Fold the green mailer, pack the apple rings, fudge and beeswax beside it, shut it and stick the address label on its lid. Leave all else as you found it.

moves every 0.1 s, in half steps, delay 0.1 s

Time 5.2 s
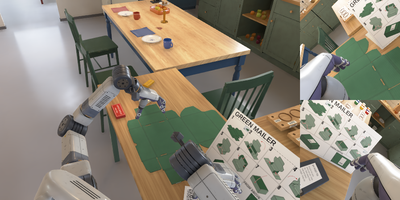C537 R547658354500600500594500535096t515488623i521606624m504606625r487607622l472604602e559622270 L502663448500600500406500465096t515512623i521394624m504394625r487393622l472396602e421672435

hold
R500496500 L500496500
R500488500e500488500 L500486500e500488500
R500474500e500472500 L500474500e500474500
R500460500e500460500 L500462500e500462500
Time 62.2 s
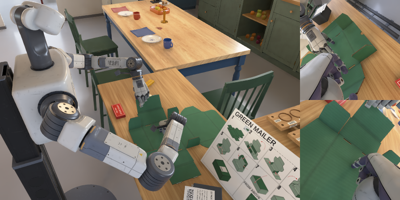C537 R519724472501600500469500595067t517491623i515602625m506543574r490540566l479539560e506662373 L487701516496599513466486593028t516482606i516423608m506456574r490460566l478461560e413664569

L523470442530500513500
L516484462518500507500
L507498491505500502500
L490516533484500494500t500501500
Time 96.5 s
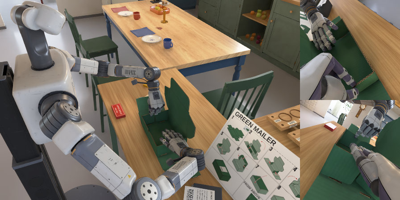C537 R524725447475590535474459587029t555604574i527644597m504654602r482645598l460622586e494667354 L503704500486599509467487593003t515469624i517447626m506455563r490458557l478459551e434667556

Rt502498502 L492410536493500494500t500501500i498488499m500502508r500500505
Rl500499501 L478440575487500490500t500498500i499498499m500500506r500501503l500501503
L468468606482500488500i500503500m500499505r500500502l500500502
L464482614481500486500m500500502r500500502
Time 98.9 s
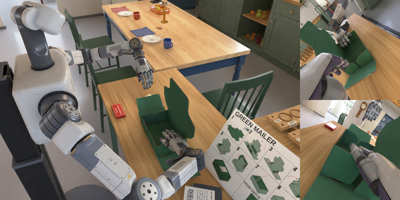C537 R524725447475590535474459587030t556604574i527644597m504654602r482645598l460620589e494667354 L491686541506599485468516593096t515512623i521394624m504397625r488399623l471402606e405658573

Rt500499501l499502496 Lr500494499l501494496
Rl500502495 Lt500489501i500512501m500513500r500510499l500510504
Rl500503494 Lt500484501m500513500r500512500l500507503
Rt500499502l500503495 Lt500485501i500513500m500512500r500511500l500507504
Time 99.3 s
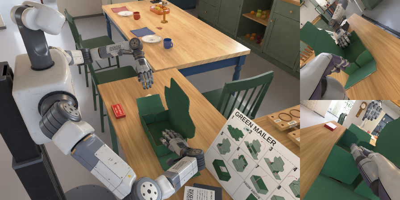C537 R524725447475590535475459588029t554605573i527644597m504654602r482645598l460622585e494667354 L491686541506599485468516593083t515503624i521405626m504405625r487404622l472405607e405658573

Rl500503494 Lt500488500i500511500m500512500r500512500l500512502
Rl500501498 Lt500488500i500512500m500512500r500512500
Rt500499502 Lt500494500i500506500m500510500r500511500
Rl500500502 Lt500496500i500505500r500505500l500503500
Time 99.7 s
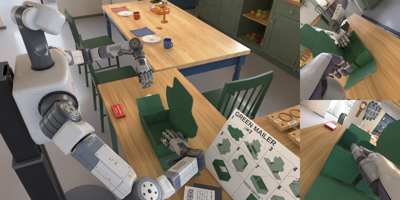C537 R524725447474590535475459588029t553605574i527644597m504654602r482645598l460625580e494667354 L491686541506599485468516593056t515489624i521417625m504418625r487417622l472417609e405658573

Rl500499502 Lt500498500i500502500m500501500r500503500
Rt501498503l500499503 Lt501487499i500507500m500502500
Lt500497500i500502500
Rl500499502 Lt501488498i500507499m500505499
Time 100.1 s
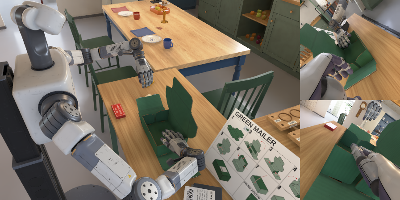C537 R524725447474590535475459588029t554605574i527644597m504654602r482645598l460625582e494667354 L491686541506599485468516593044t515481624i521422625m504421625r488420622l472418609e405658573

Rt501498502l500498503 Lt500505500i500498500m500499500
Rl500499501 Li500498500m500499500
Rl500499501
Rt499499502l500498502
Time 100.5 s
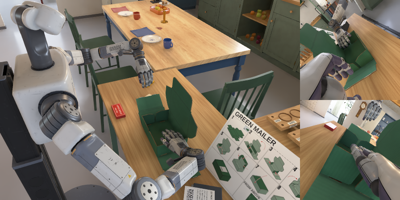C537 R524725447474590535475459588029t553604575i527644597m504654602r482645598l460624583e494667354 L491686541506599485468516593049t515485624i521421625m504421625r488420622l472418609e405658573

Rt499500501
Rt499500501l500500501
Rt499500501l500500501
Rl500499502
Rl500498502
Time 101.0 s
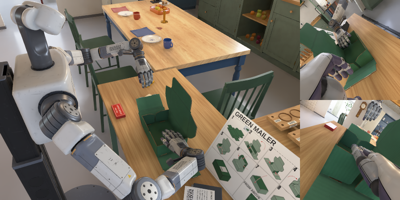C537 R524725447475590535474459588029t551605575i527644597m504654602r482645598l460624584e494667354 L491686541506599485468516593050t515485624i521421625m504421625r488420622l472418609e405658573

Rt500499501l500499501 L501508502
L499522507
Rt502498501l500498501 L497532512
L497538512
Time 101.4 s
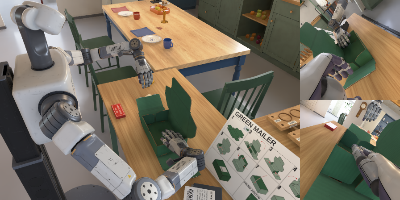C537 R524725447475590535474459588028t550605574i527644597m504654602r482645598l460623584e494667354 L491688542506599485468516593050t515485624i521421625m504421625r488420622l472418609e404659573

Rt502499502 L500540509
Rl501499502 L502544504
Rt500499501l501500501 L501544502
Rt499499501l501499502 L500544500
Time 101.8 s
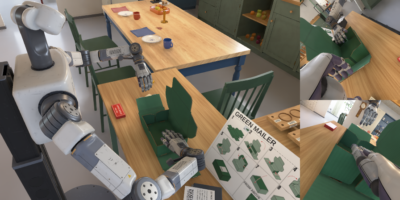C537 R524725447475590535474459588029t552605575i527644597m504654602r482645598l460622586e494667354 L490697544506599485468516593050t515485624i521421625m504421625r488420622l472418609e403662572

Rt500499501l500499502 L502544499
Rt501499501 L502546499
Rl499500500 L505542491492500497500
Rt500499501 L510538474477500493500
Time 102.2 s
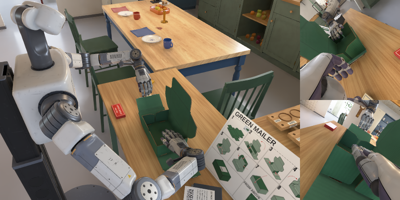C537 R524725447475590535474459588029t551605574i527644597m504654602r482645598l461622586e494667354 L490706544506599485468516593049t515485624i521421625m504422625r488420622l472418609e403665570

L516520456470500491500m500495501
L521492447474500491500m500493502
Rt500499502 L523470442482502495500m500491502e509510492
Rt501499502 L522462440488502497500m500490502e513504494
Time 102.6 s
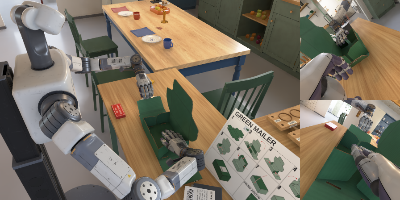C537 R524725447475590535474459588029t552605574i527644597m504654602r482645598l460622586e494667354 L493706536512594467469535588048t515486624i521421625m504425625r488420622l472418609e403670567

L522462440490500498500e516504493
Rt499500501 L523462442493500499500m500498500e518506492
L522470440495500498500m500502499e520506491
L523476438m500503499
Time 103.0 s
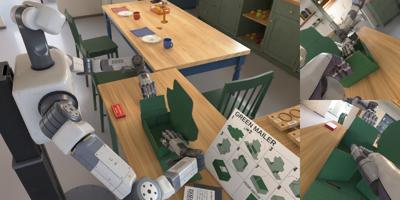C537 R524725447475590535474459588029t553604575i527644597m504654602r482645598l460622586e494667354 L497699523514591461470541586052t515486624i521421625m504417626r488420622l472418609e407671565

Rl500500499 L524482435497500499500m500503499
Rt499500500 L526488434m500502500
L524502435
Rl501500501 L522522440
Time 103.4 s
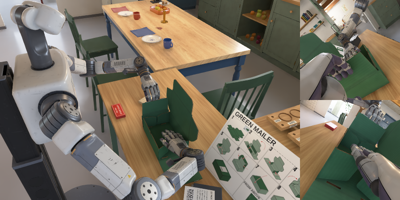C537 R524725447475590535474459588029t552605574i527644597m504654602r482645598l460623585e494667354 L502695510514591460471542586050t515486624i521421625m504421625r488420622l472418609e413674562

Rl501499502 L520542450503500501500
Rl500499501 L516556461508500503500
Rl500500501 L511562471516500506500
L507562477526500509500m500499500
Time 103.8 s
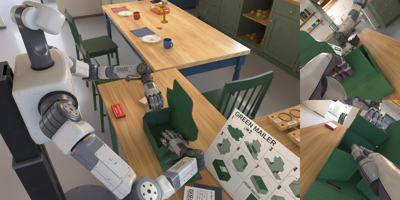C537 R524725447475590535474459588029t552605574i527644597m504654602r482645598l460622585e494667354 L505703500513592463470539587050t515486624i521421625m504422625r488420622l472418609e417677557

L506550484526500509500
Rl500498502 L504532494516500506500
Rl500497503 Lm500500501
Lm500501501
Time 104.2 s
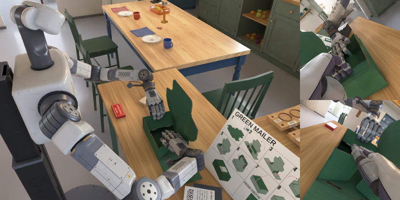C537 R524725447475590535474459588029t552605574i527644597m504654602r482645598l461622586e494667354 L506710497509596475469527591051t515486624i521420625m504419625r488420622l472418609e420677556

Rl499501499
Rl499502498
L504512494506500504500t500495500i500500501m499500500r500505500l500506500
Rt500499502l500499501 L511526476516500506500i500500501m500500499
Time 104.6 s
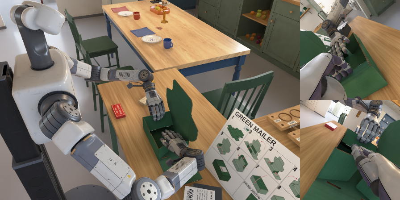C537 R524725447475590535474459588029t552605574i527644597m504654602r482645598l460624585e494667354 L506711497509597476469526591051t515485624i521419625m504419626r488421622l472420609e421677556

L513536470523502507500i500501500r500505500l500506500
L508536483524500509500t500496500i500500499r500499500l500506500
Rt499500501l500500499 L502532499524500509500l501506500
Rl500501498 L501526506521500508500t500497500m500499501l501506500
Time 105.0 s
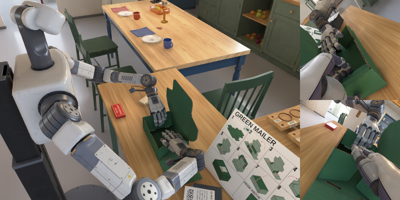C537 R524725447475590535474459588029t552605574i527644597m504654602r482645598l460622586e494667354 L507717494503600491468509594046t516480624i521419625m504419625r487422622l472428609e427676553

L499520507516500506500t499497500l500505500
Rl500500499 L500514509511500504500t499497500l500500501
L498510510t500497500l500499500
Rl500501499 L498504510t500497500
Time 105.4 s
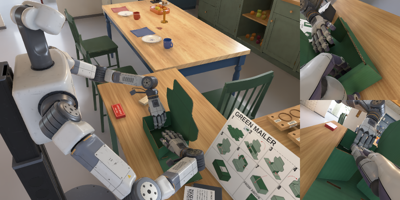C537 R524725447475590535474459588029t552605574i527644597m504654602r482645598l460623584e494667354 L507720495501600500468500595043t515476624i521419625m504418626r488422622l473429610e428675553

Rl500502498 L498502510t500497500e498492510
Rl500502498 L500502509
Rl500501500 L500502509t500495499i500504500m500503499r500501500l500494500
Rl500500501 L500502509t502480494i500513499m500508499r500503499
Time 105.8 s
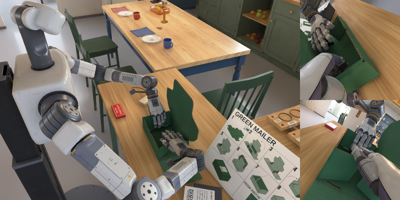C537 R524725447475590535474459588029t552605574i527644597m504654602r482645598l460626581e494667354 L506720497500600500468500595039t515473624i521419625m504419625r487421622l472427609e428674554

Rl500498503 L499500507t504466486i500521497m500512498r500505499l500496500
Rl500497504 L501500506t504468485i499521496m500511498r500506499l500501500
Lt503475487i499519495m500510497r500505500l500503500
Rl500498503 L503498497500500500500t502480490i499514496m500508498r500504500
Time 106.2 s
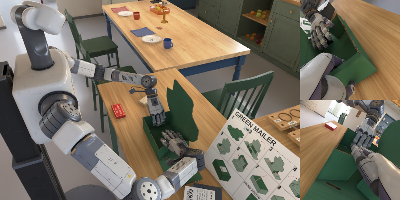C537 R524725448475590535474459588029t551605574i527644597m504654602r482645598l460624584e494667354 L506721499500600500468500595005t517452618i520433624m504432623r487427621l473425609e427674555

Rl500499501 Li500516495r500504500l500503500
Rl500498502 Lt503480489i500517495m500506499r500504500
Rl500498502 Lt503479489m500507499r500504500l500502500
Lt503478488i499518494r500504500l500502500
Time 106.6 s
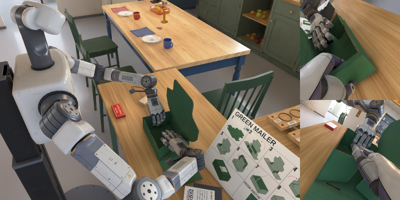C537 R524725447475590534474459588028t550605574i527644597m504654602r482645598l460620589e494667354 L506721499500600500468500595004t516452619i521434624m504433624r487432621l473427609e427674555

Lm501507498r500504499l500502500
Lt503477487i500518494m501508497l500502500
Rl500502496 Lr500504499l500502500
R498506496l500502496
R499484492l500503495 Lt503476486m500508497l500502500
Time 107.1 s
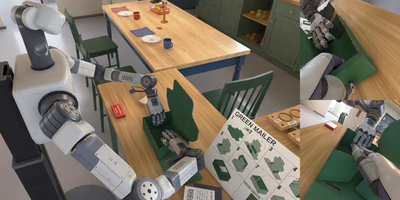C537 R524725447475591534474460588028t550605575i527644597m504654602r482645598l461619590e494667354 L506721499500600500468500595004t517453620i522435624m505434624r487434621l473430609e427674555

R501454487498502501500l499503494
R501422493494504496500t501499500l499504494
R495404504488504488500t504499500l499502496e513440466 Li499519494m500509497r501504499l500502500
R485406522478502479500t504499499l500501499
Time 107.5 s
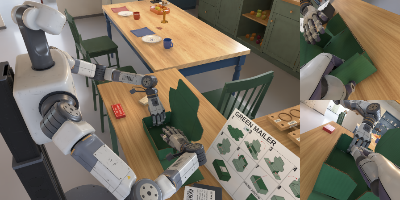C537 R524712446479593530475465590029t552604575i527644597m504654602r482645598l460623584e495659348 L506720498500600500468500595004t517452620i522434625m504434624r487434621l473432609e427674555

R482414534469502474500l500500501
R486432537472502475500t502500499 Li498520493l500502500
R489450529479502481500t501500500
R494472516488502488500
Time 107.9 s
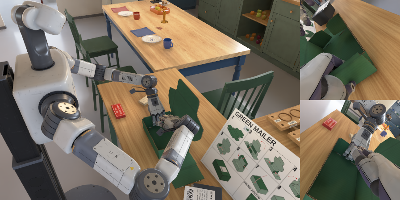C537 R522698452495599512472487595030t556604574i527644597m504654602r482645598l460623585e501649349 L506720498500600500468500595003t517453620i520435625m504434624r488434621l473434609e427674555

Lt502475486m500509496l500502500
R500500500500500500500
hold
hold
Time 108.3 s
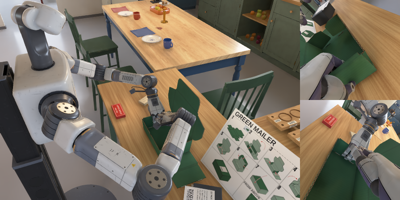C537 R521696452497599510472489595030t555604574i527644597m504654602r482645598l460623585e502648350 L506720498500600500468500595003t516453620i520434625m504434624r488435621l472435609e427674555

hold
hold
R497500499
hold
hold
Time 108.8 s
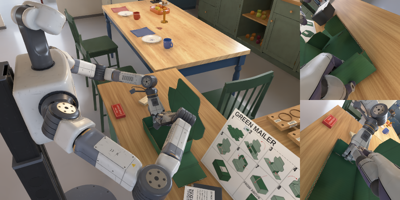C537 R521696453497599510472489595030t555604574i527644597m504654602r482645598l460623585e502648350 L506720498500600500468500595003t516452620i520434625m504434624r488435621l472435609e427674555

hold
Rt503498501i499498502m500499501
Rt519481511i496490510m499477517r500491508l500498502 Lt502476486m501510496l500502500
Rt521452530i491477519m499430522r502454523l502482513
Rt500425544i490469522m501400490r505411505l511439515
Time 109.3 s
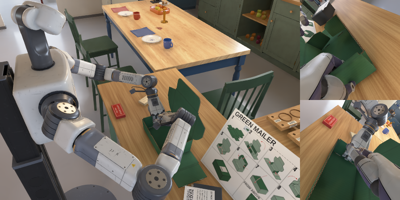C537 R521696452497599510472489595028t573586586i523633607m503625621r483630610l461618590e502648350 L506720498500600500468500595003t516453620i520434625m504435624r488435621l472436609e427674555

Rt457410539i493475515m503420458r507411466l517421485 Ll500499500
Rt442429521i497483508m502461452r506444450l514441462
Rt459459505m501491474l511477464
Rt483481497m500499492r501498489 Lt501476487l500501500
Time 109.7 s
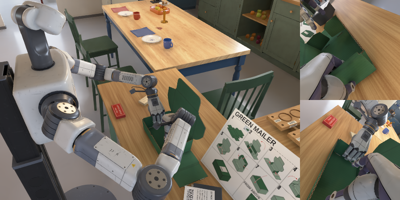C537 R521696452497599510472489595063t524495625i516603625m506544576r490540572l478539566e502648350 L506720498500600500468500595003t516453620i520434625m504435624r488435621l472435609e427674555

Rt493492498m500500498r500500494l502500494
Rt493497499m500500499l501500495 Li501521492l500502499
hold
R499500513496498500500t497500500l500500499 L498500505
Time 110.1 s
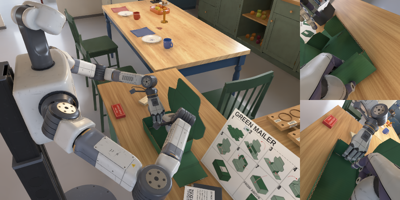C537 R521696452497599510472489595070t516488623i516602625m506544574r490540567l479539560e502648350 L506720498500600500468500595003t517453621i522434625m504435624r488435621l472437609e427674555

R495496544490496498500 L489500520500502500500
R490494572485494496500e542490576 L482500534500504500500
R488494582482494493500e544488590 L480500539500504500500
R491504569484496494500 L484500533500504500500
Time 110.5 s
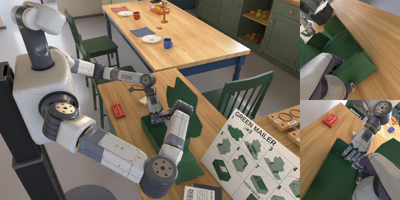C537 R520696464500600501468499595070t515488623i516602625m506544574r490540567l479539560e509647363 L503720504500600500470500595003t517453621i522434625m504435624r488435621l472437609e424673558

R495532539
R501562513497500499500 L497500503
R503586503 Lm500511495l501501500
R504592505
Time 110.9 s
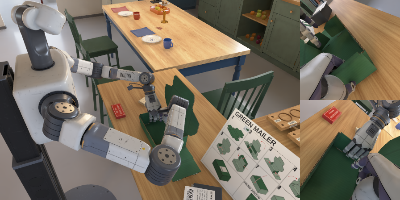C537 R519706469501600497468503595070t515488623i516602625m506544574r490540567l479539560e510651370 L502720506500600500471500596003t517453621i522434625m504435624r488435621l472437609e422673559

R502584505
R500568504e492524512
R501548502
R502536499
